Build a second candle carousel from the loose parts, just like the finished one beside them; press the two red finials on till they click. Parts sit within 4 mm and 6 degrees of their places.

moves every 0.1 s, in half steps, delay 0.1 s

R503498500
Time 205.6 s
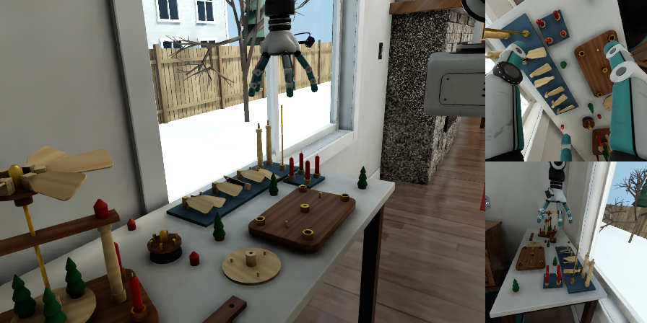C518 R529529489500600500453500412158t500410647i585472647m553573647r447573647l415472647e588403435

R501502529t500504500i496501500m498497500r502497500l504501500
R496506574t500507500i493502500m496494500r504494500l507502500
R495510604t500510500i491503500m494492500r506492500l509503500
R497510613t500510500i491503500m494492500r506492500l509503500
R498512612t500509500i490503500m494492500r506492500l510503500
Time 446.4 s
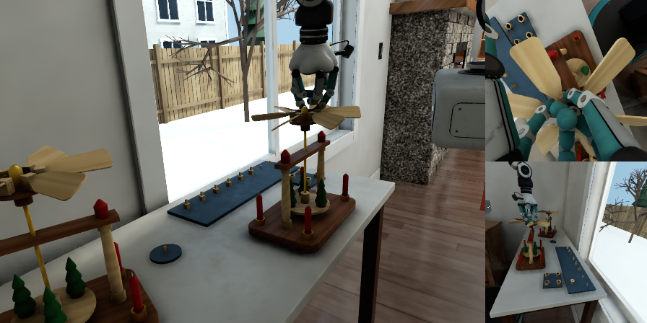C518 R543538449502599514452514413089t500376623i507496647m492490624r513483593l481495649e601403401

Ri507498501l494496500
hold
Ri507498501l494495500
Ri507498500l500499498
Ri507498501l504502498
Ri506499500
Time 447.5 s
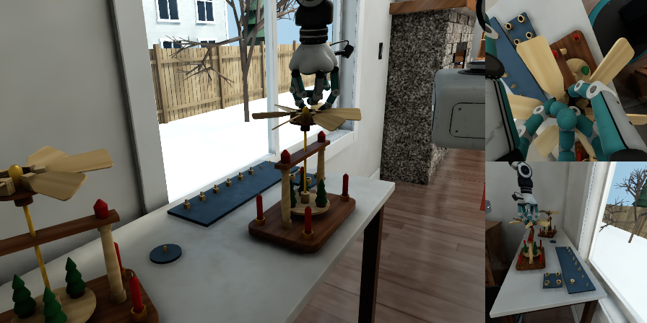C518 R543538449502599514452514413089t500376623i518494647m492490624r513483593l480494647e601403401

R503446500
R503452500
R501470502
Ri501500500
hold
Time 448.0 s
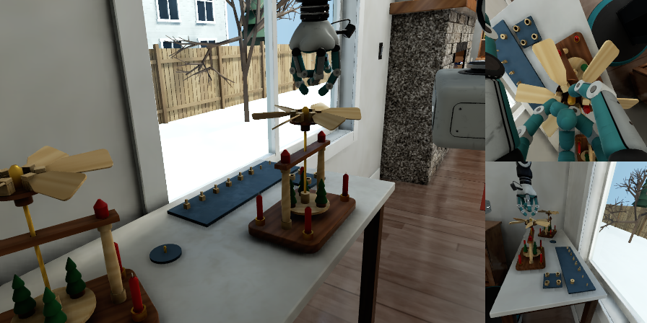C518 R543526449502599515452514413089t500376623i519494647m492490624r513483593l480494647e609402396

hold
hold
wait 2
R501500502
hold
hold
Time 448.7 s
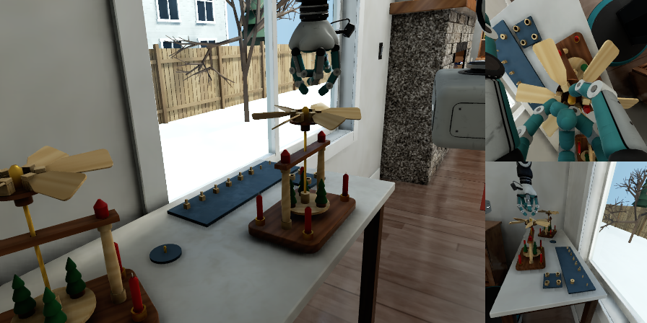C518 R543526449502599514452514413089t500376623i519494647m492490624r513483593l480494647e609402396

R501482484t500523517i516495501m510514511r493508520l485495501
R498466467t500539523i531490500m533545522r471539549l469490500
R500458458t500538519m538551520r457559550
R501458460t500526508
R499460461t500516501
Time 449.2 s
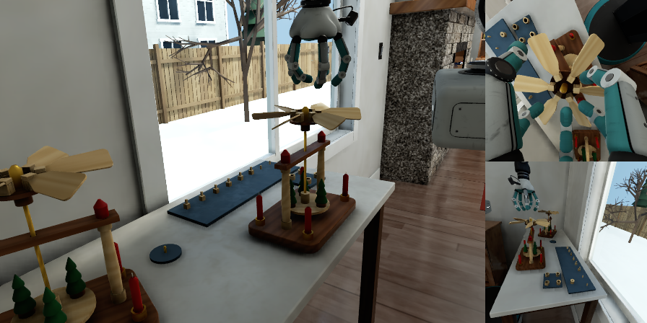C518 R542519442502599515452514413084t500414646i546485647m522530646r484522642l454485647e615402392

R498462462t500512500
R498460462t500511500m502503500
R498462467t500511500r499501500
R500476480t500511500
Rt500511500
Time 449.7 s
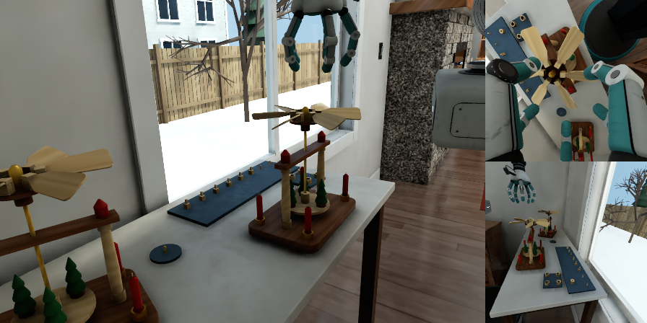C518 R542509432502599515452514413098t500434646i550484647m531542646r469543646l449484647e625403388

Rt500511500
Rt500505500
Rt500501500l501500500
Rt500503500i494502499m496495499r503495499l507502499
Rt500508499i488504498m493490498r507490498l512504498
Rt500511498i485505497m491487497r509487497l515505497
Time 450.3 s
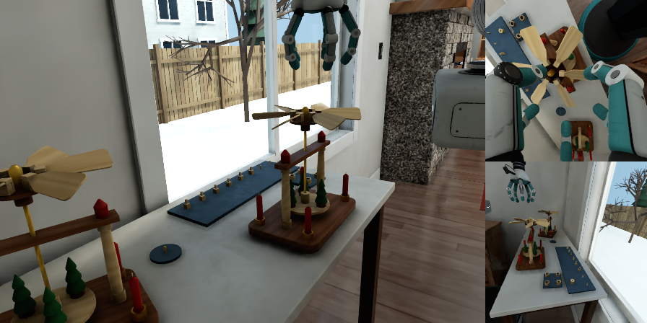C518 R542509432502599514452514413090t500445646i549484647m531542646r470542646l451484647e626403388

Rt500511498m493491498r507491498
hold
Ri498501500m499499500l502500500
hold
hold
